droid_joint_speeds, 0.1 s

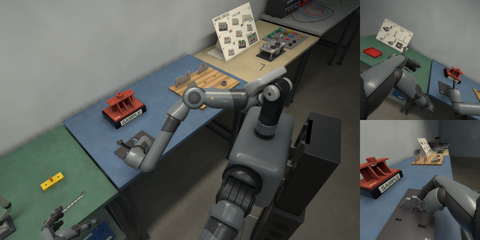R joints 107 1 -117 71 91 -100 -156, 612 15 41, 64 -25 -73, -30 -95 7, 0, tips 17 38 123, 24 54 125, 6 54 124, -14 43 57. L joints 7 64 44 76 -76 95 -158, 459 484 307, 12 -85 -50, -98 -19 9, 96, tips 17 13 122, 29 -106 123, 6 -107 125, -18 -107 121. Torso joints 616. Base. Camera 49 585 954, 34 -62 -70, -90 -44 -4

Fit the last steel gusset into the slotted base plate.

[-0.07, -0.05, -0.02, -0.06, -0.03, 0.02, 0.01, 1.00, 0.000, 0.000, 0.000, 0.000, 0.000, 0.000, 0.000, 0.000, 0.000, 0.000, 0.000, 0.000, 0.00, 0.00, 0.00, 0.00, 0.00, 0.00, 0.00, 0.00, 0.000, 0.000, 0.000, 0.000, 0.000, 0.000, 0.000, 0.000, 0.000, 0.000, 0.000, 0.000, 0.000, 0.000, 0.000, 0.00]
